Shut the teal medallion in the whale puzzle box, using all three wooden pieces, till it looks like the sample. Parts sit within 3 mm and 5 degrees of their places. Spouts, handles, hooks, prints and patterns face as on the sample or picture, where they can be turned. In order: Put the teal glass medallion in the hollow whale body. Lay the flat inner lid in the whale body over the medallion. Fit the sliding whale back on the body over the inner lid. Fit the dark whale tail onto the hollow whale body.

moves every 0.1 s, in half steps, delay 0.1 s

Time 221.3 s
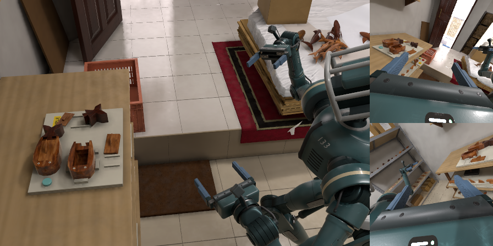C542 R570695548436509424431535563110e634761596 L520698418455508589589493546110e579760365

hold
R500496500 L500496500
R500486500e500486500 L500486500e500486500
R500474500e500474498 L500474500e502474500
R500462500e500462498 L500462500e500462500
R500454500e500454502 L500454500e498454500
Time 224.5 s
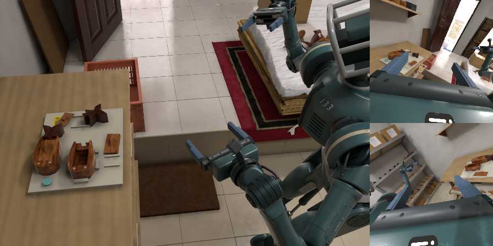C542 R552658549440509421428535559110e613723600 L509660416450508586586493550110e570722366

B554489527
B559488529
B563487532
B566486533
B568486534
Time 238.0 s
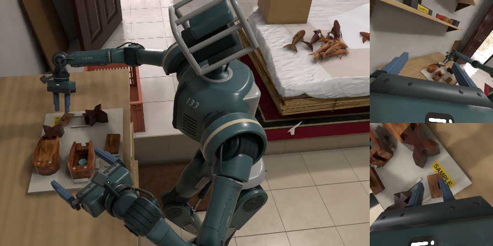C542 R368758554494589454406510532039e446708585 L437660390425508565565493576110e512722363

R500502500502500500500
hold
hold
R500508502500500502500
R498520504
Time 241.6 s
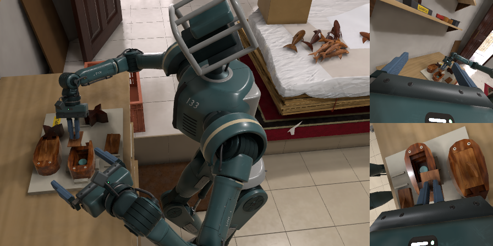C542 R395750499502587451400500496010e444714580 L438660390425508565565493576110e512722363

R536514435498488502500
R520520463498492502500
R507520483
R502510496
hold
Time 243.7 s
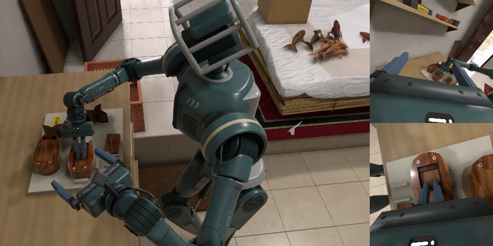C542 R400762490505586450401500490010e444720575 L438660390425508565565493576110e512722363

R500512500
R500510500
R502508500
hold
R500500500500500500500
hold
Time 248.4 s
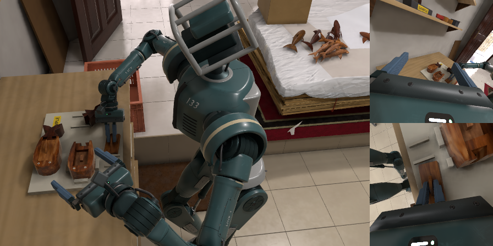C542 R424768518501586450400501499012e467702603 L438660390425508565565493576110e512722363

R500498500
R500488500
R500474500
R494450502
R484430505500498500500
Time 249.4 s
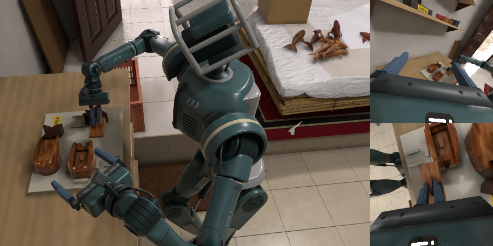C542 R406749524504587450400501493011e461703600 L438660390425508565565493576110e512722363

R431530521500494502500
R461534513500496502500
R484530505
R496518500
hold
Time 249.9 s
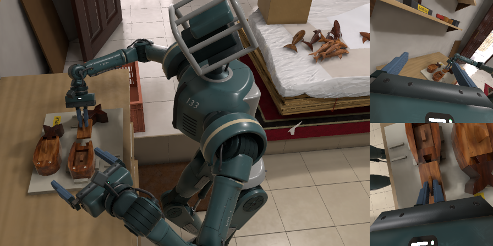C542 R396756527505587451401500490011e456708595 L438660390425508565565493576110e512722363

hold
hold
R499502492500500498500
R499506484498500496500
R501504480
R503502478
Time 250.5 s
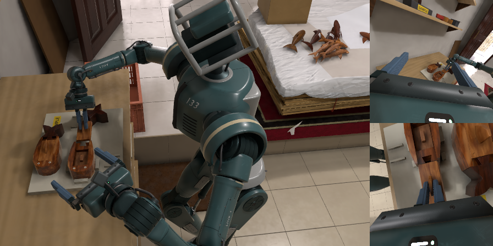C542 R396757525506586450401501490011e455710593 L437660390425508565565493576110e512722363

R504500474
R506500466
R507500451
R508500441
R508500435
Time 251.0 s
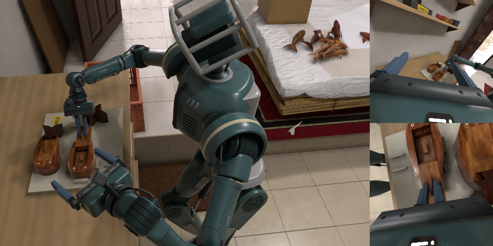C542 R397757513506586450401501490011e451713588 L438660390425508565565493576110e512722363

R509500433
R510500435
R508500437
R506500447
R505500460
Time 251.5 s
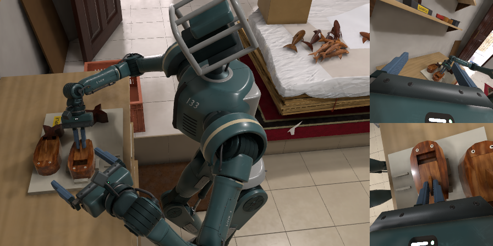C542 R399757495506586450401501490011e446718579 L438660390425508565565493576110e512722363

R504500472
R503500482
R501500490
hold
hold
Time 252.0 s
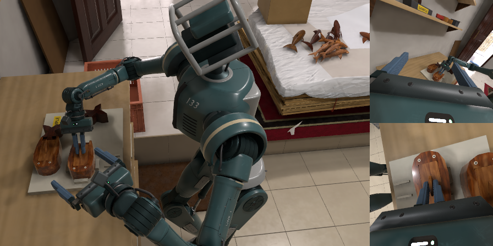C542 R400757492506586450401501490011e444719576 L438660390425508565565493576110e512722363

hold
R502500498500500500514
hold
hold
hold
R498494502
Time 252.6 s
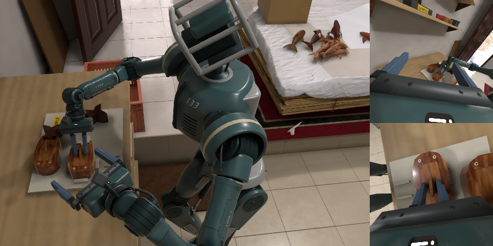C542 R400757492506586450401501490025e444719576 L438660390425508565565493576110e512722363

R498482502
R499466508502504500500
R499452520506512500500
R497460546512526501500
R495486580520544501500
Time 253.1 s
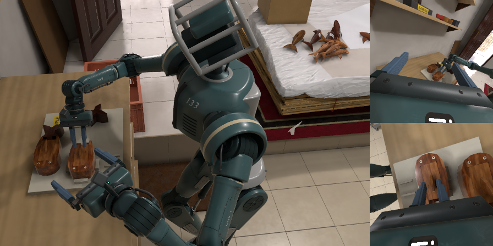C542 R399749497501589453400501500025e444714580 L438660390425508565565493576110e512722363

R497508604524554496500
R497514610526558494500
R499514608528558492536
R499512608527558488500
R501512610525560486500
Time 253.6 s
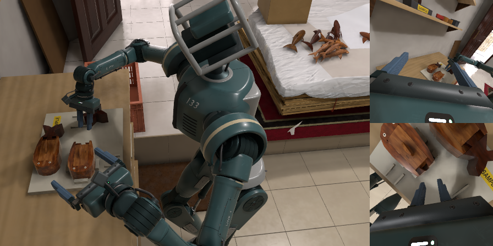C542 R400751529489598482417501556043e454705594 L438660390425508565565493576110e512722363

R503512610523560484500
R505510602519554483500
R506508588515548483500
R504506566511536485500
R503504544507524491500
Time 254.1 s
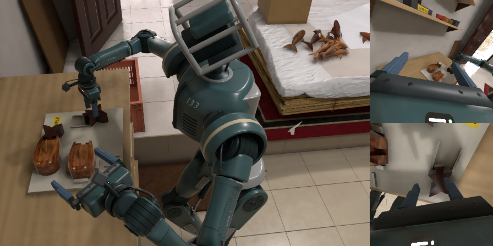C542 R401753551498600498447501585061e460699600 L438660390425508565565493576110e512722363

R502502524506514496500
hold
hold
hold
R498510502
R496518504500498502500
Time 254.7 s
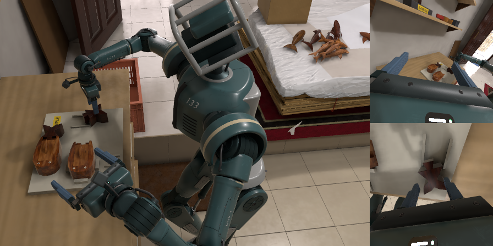C542 R401754554500600500453499588061e460699600 L438660390425508565565493576110e512722363

R496528502502498502500
R496534502502500502500
R498538500
R500534500
R500528500
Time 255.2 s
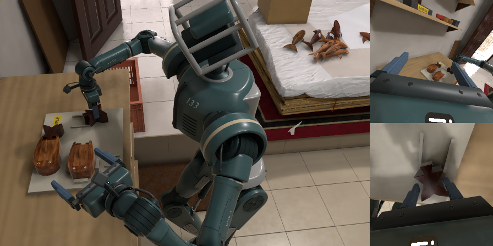C542 R401762555499600502452498588061e460701600 L438660390425508565565493576110e512722363

R500520500
R500510500
hold
hold
R500500500500500500467
hold
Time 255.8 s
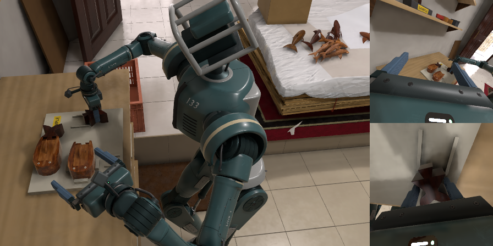C542 R401766555499600502452498588061e460702600 L438660390425508565565493576110e512722363

hold
hold
hold
hold
R500498500
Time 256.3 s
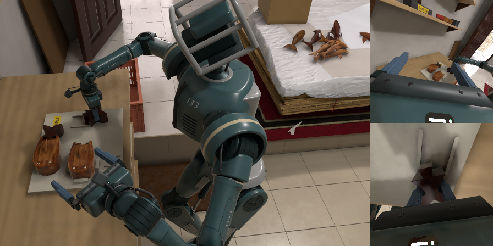C542 R401766555499600501452498588042e460702600 L438660390425508565565493576110e512722363

R500486500
R500472498500496500500
R497460480500480500500
R495454458500460500500
R496462438500442500500
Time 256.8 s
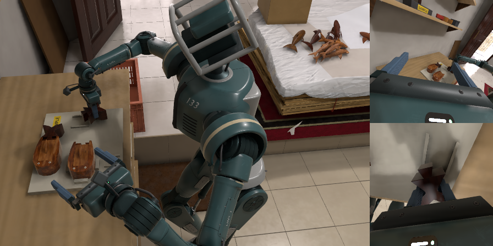C542 R400758551498600501439498580042e458702598 L438660390425508565565493576110e512722363

R495470426498430500500
R493476420498426498500
R492476418500426498500
R493476420500426500500
R493478424498428500500
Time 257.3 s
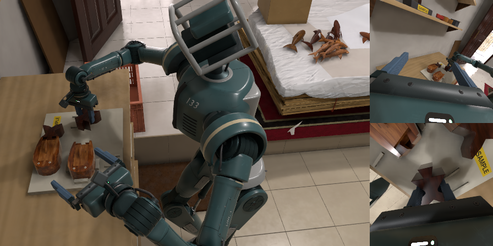C542 R398751529499600500403499524042e446707586 L437660390425508565565493576110e512722363

R496496438498440500500
R497516454500456500500
R498528476500478500500
R499528492
R500518500
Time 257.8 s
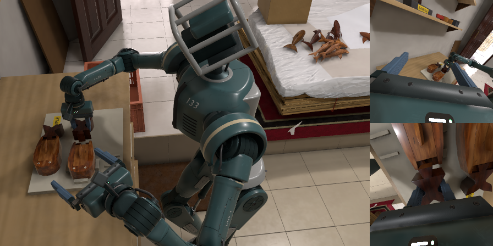C542 R397755519500600500401500490042e441710578 L438660390425508565565493576110e512722363

hold
R500500500500500500500
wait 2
R500500496
R501502492
R501504490
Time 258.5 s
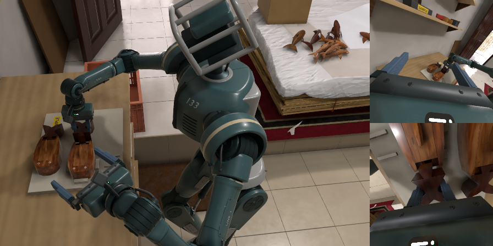C542 R397756518500600500401500490042e441711578 L438660390425508565565493576110e512722363

R500506494
R500510498
R500512500
R500512500
R500510498
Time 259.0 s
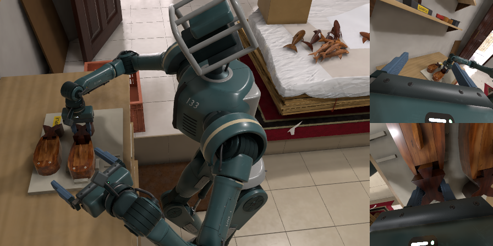C542 R397759518500600500400500490042e441712577 L438660390425508565565493576110e512722363

R500510498
R500510500
R500510500
R500510500
R500512500
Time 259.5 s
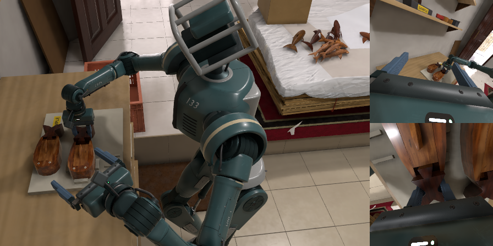C542 R397762518500600500401500490042e441713577 L438660390425508565565493576110e512722363

R502512500
R502510500
R500510500
R500510500
R500510500
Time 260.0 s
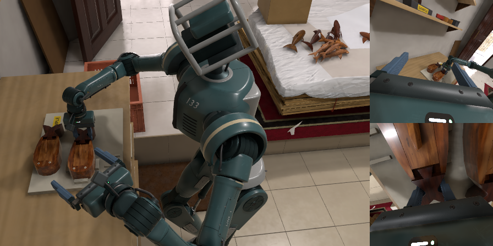C542 R397765518500600500401500490042e442714577 L438660390425508565565493576110e512722363

R500510498
hold
hold
R500500500
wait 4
R500500500500500500511
hold
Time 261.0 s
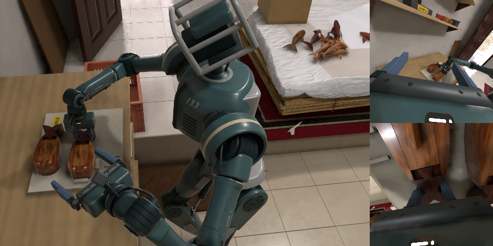C542 R397766518500600500401500490042e442714577 L438660390425508565565493576110e512722363

hold
hold
R500496500
R500488500
R500470500
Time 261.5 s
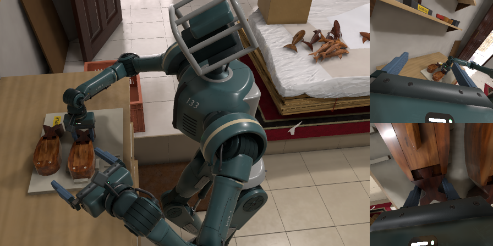C542 R397765518500600500401500490053e442714577 L438660390425508565565493576110e512722363

R500444500
R502428506488500497500
R507424516468498494500
R511432521453498493500
R513446521451500493500
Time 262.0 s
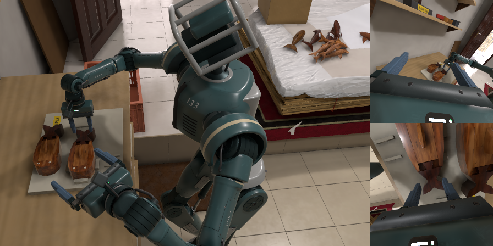C542 R398749519502599484401500489053e446708586 L438660390425508565565493576110e512722363

R511462515460500495500
R507476510474500496500
R502488506486500497500
R500496502494500498500
hold
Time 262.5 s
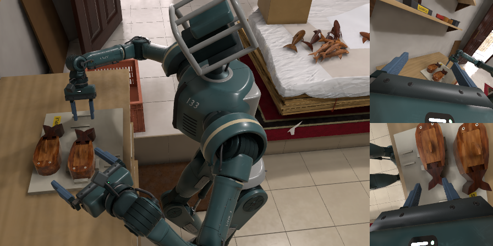C542 R400741523505591458401500489053e453705594 L438660390425508565565493576110e512722363

hold
hold
hold
hold
hold
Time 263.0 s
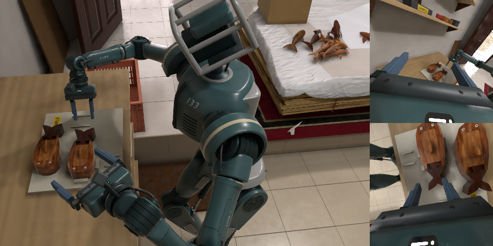C542 R400741523505591458401500489053e453705594 L438660390425508565565493576110e512722363

hold
hold
hold
hold
hold
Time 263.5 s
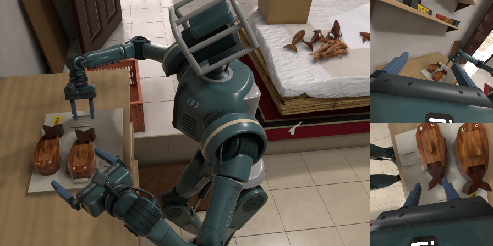C542 R400741523505591458401500489053e453705594 L438660390425508565565493576110e512722363

done
